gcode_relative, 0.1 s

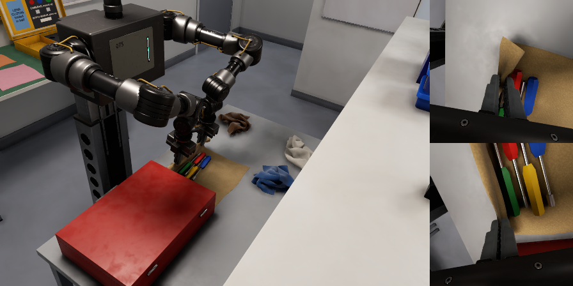R 364 -31 71, -18 0 -98, 98 -2 -18, 2. L 366 129 71, -19 0 -98, 98 -1 -19, 8. Base. Camera 1002 -835 941, -40 69 -60, 83 55 7

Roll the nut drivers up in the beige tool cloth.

T1 G91 G1 X7.1 Y0.1 Z-1.5 A0.0 B2.0 C0.0 S0.0
T2 G91 G1 X7.2 Y0.0 Z-1.6 A0.0 B2.0 C0.0 S7.1
